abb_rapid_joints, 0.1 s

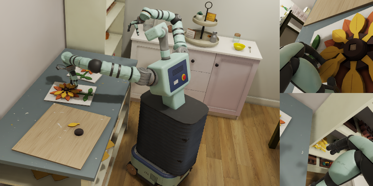R joints 147 68 -82 107 -118 108 -144, 516 -111 299, 0 0 -100, 100 0 0, 81, tips 13 -10 103, 18 89 104, 3 90 105. L joints 111 74 -107 62 -128 148 -64, 536 467 34, -1 0 -100, 99 -17 -1, 17, tips 14 -20 91, 14 -61 91, 5 -37 57. Torso joints 101. Base. Camera -817 1557 1173, 49 -67 -56, -77 -63 10
T_ROB_R: MoveAbsJ [146.5,68.4,-82.5,106.7,-117.8,107.8,-144.2], vmax, fine, tool0;
T_ROB_R: g_MoveTo 80.6;
T_ROB_R: Set_thumb [12.7,-10.4,103.3];
T_ROB_R: Set_index [17.8,89.0,104.3];
T_ROB_R: Set_middle [3.4,89.6,105.3];
T_ROB_L: MoveAbsJ [111.4,73.7,-107.3,61.8,-127.6,148.0,-64.3], vmax, fine, tool0;
T_ROB_L: g_MoveTo 16.8;
T_ROB_L: Set_thumb [13.8,-19.7,90.6];
T_ROB_L: Set_index [13.7,-61.3,91.5];
T_ROB_L: Set_middle [5.3,-36.8,56.6];
Set_torso [101.3];
Set_base [0.0,0.0,0.0];

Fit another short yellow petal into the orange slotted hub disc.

T_ROB_R: Set_thumb [12.6,-10.3,103.3];
T_ROB_L: MoveAbsJ [111.1,73.0,-107.1,61.2,-127.7,147.7,-64.0], vmax, fine, tool0;
T_ROB_L: g_MoveTo 13.1;
T_ROB_L: Set_thumb [13.9,-22.7,89.7];
T_ROB_L: Set_index [13.8,-59.1,91.0];
T_ROB_L: Set_middle [5.3,-36.8,56.7];
